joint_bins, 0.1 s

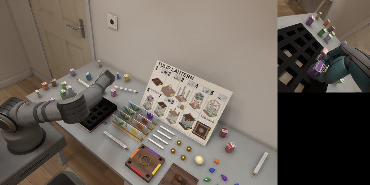R joints 68 70 76 104 -35 57 -77, 447 14 877, 1 0 -100, 0 100 0, 22, tips 12 20 104, 18 55 105, 3 55 105. Torso joints 548. Base. Camera -59 -657 1627, 62 44 -65, 62 -79 5

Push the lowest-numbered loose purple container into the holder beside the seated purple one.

129 127 129 128 129 129 128 26 127 118 130 128 133 130 128 130 129 128 128 128 128
